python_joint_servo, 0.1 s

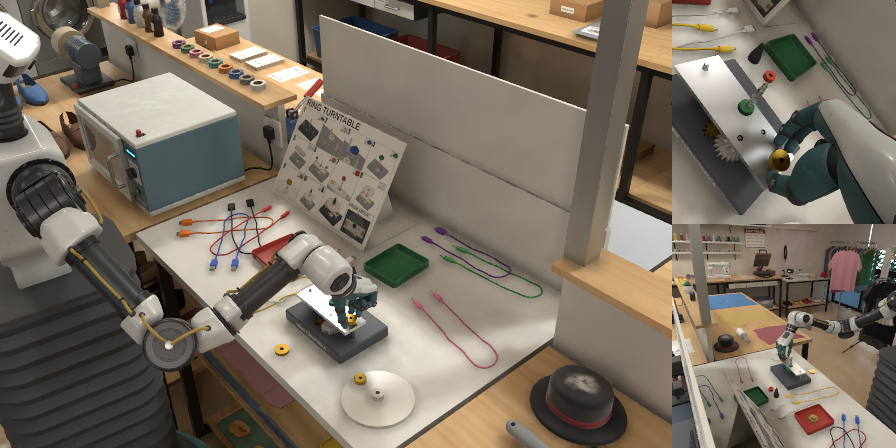R joints 21 44 94 61 -80 -26, 501 -415 949, -1 -1 -100, 86 51 -1, 29, tips 15 25 124, 24 69 125, 6 69 125, -10 40 65, -21 39 59. Torso joints 391. Camera -84 -1423 1955, 41 73 -55, 86 -51 -5
arm.servo_j([0.359, 0.761, 1.639, 1.059, -1.397, -0.453])
arm.gripper.move(0.029)
arm.move_thumb(0.015, 0.025, 0.124)
arm.move_index(0.024, 0.069, 0.125)
arm.move_middle(0.006, 0.069, 0.125)
arm.move_ring(-0.010, 0.040, 0.065)
arm.move_little(-0.021, 0.039, 0.059)
torso.move(0.391)

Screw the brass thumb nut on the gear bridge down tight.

arm.servo_j([0.549, 0.716, 1.396, 1.222, -1.637, -0.969])
arm.gripper.move(0.024)
arm.move_thumb(0.015, 0.029, 0.124)
arm.move_index(0.024, 0.066, 0.125)
arm.move_middle(0.006, 0.064, 0.125)
arm.move_ring(-0.010, 0.041, 0.066)
